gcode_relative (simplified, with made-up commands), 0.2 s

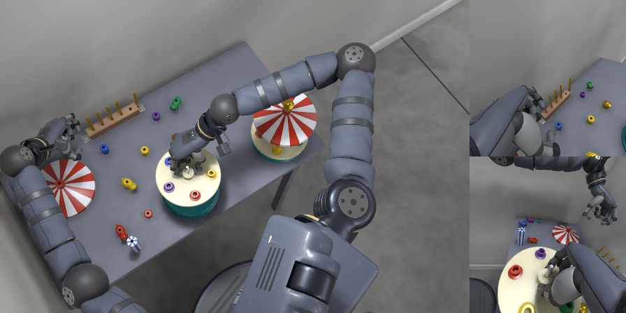R 427 -131 967, -25 23 -94, 67 74 0, 13, tips 15 28 124, 15 66 125, 6 45 63, -10 43 56, -22 42 51. L 685 -13 989, -31 -33 -89, -73 68 0, 25, tips 16 -19 107, 17 -75 107, 6 -43 74, -10 -40 66, -21 -39 59. Base. Camera 104 154 2216, 19 -30 -94, -77 -63 4

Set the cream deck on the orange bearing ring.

T1 G91 G1 X0.2 Y0.0 Z-35.9 A0.0 B0.0 C0.0 S0.0
T2 G91 G1 X0.0 Y0.0 Z0.0 A0.0 B0.0 C0.0 S25.0
